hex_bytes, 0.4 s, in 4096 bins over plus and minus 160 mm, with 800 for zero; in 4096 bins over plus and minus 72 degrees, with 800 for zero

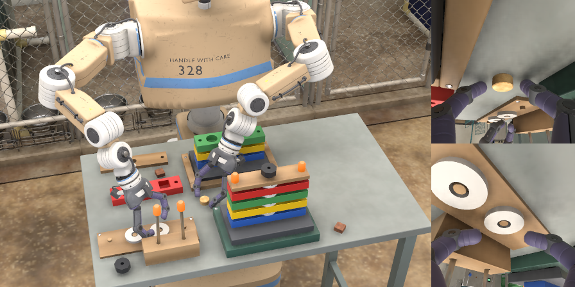R -159 1280 1198, 43 87 -22, 45 0 89, 48, tips 0 -32 130, 0 32 130. L -40 1291 1318, -42 82 -39, 68 0 -73, 41, tips 0 29 146, 0 -28 147. Base. Camera 2168, -1 64 77, 100 1 0

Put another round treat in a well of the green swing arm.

8008008008008008009FD800800800800800800802804805800800800C1B8007B27F380085C7F2800800800
